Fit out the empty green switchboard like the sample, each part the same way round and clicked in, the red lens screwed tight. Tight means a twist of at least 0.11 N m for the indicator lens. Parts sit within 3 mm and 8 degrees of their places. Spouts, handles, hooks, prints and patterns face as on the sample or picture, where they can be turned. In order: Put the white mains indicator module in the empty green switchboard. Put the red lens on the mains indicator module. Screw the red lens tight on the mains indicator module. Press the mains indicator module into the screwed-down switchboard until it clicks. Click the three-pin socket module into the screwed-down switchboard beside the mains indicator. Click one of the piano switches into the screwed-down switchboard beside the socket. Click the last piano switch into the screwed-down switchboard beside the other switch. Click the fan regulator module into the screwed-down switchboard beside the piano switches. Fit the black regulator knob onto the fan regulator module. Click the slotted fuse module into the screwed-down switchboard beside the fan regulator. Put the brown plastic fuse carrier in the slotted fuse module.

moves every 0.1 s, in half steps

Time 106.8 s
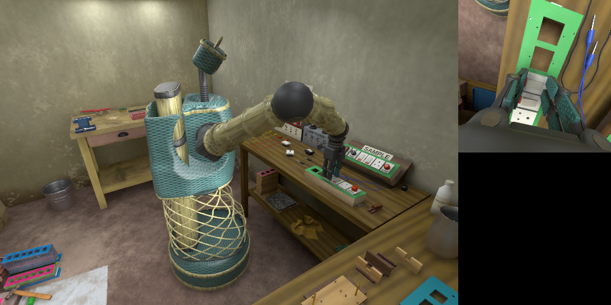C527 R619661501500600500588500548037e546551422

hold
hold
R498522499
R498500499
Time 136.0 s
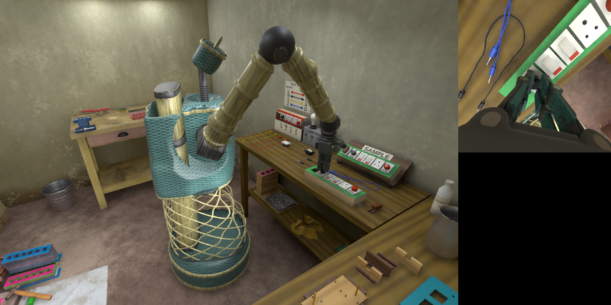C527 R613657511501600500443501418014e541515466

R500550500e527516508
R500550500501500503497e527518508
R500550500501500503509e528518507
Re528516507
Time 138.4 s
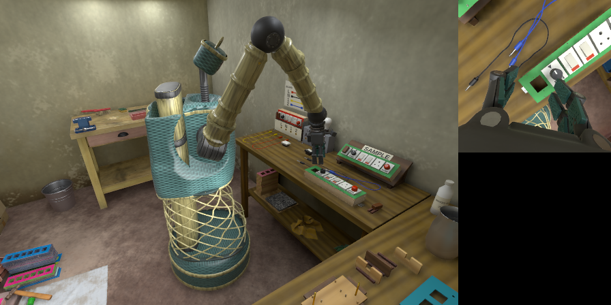C527 R611652524514599494457500410069e534507482

R480500610491470479500e476468633
R479500612494468485500e484484606
R479500612498468492500e496494573
R480500613499468497500e507502550
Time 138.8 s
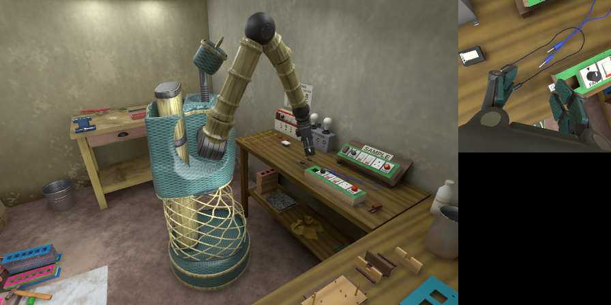C527 R606651552528596494482499402072e530502507

R480500613500468500500
R479500615499470502500
R478500614499470502500e521512537
R480500613500468500500e523514533
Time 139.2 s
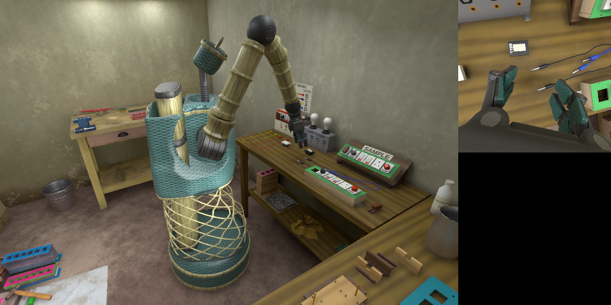C527 R601652577529596499506497400072e533504518

R480500613499468502500e528518532
R479498615498468503500e536522529
R479500615499468511500e558534514
R479500612498470520500e583550498
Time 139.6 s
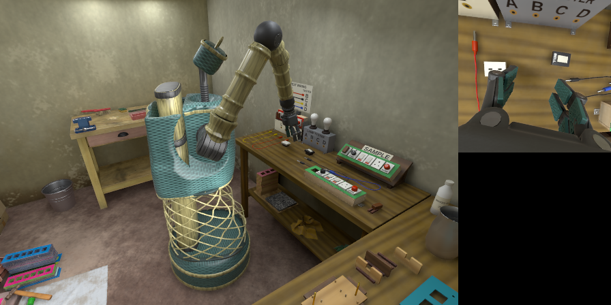C527 R596652602523597503530495405072e541509525

R481502604495470525500e600564494
R481502595495470529500
R485508576494476527500
R491516550495482520500
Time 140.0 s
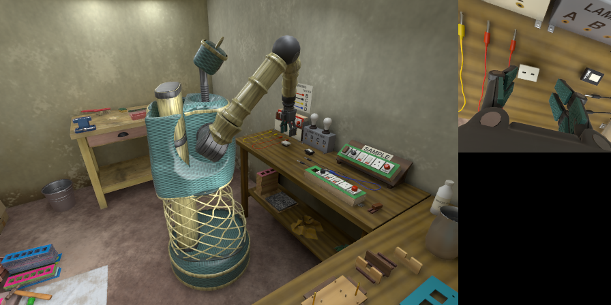C527 R592653620504600500548498413072e560523527

R494522527498490512500
R500528509502496505500
R499528502
R498524499
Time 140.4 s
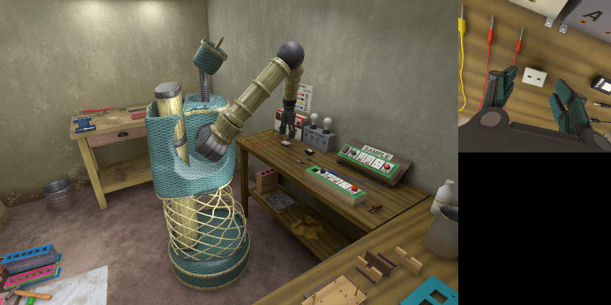C527 R592659623500600500551500414072e566529530

R500516500
R500508500
hold
R500500500
Re506506497
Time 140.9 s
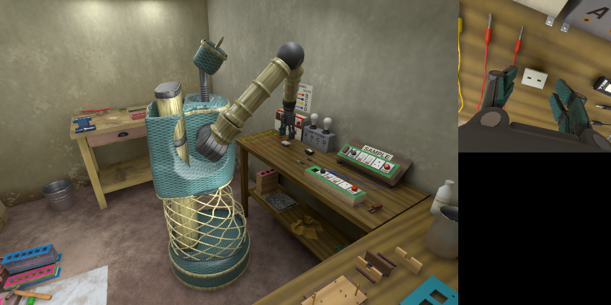C527 R592660623500600500551500414072e567529531

hold
hold
R500504500
R500508500
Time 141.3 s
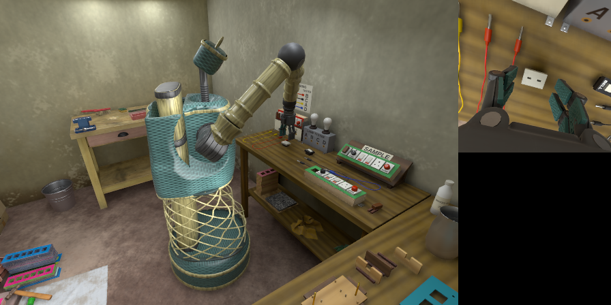C527 R592661623500600500551500414072e567530530

R500520500
R500528500
R499534502
R500530500500498500500
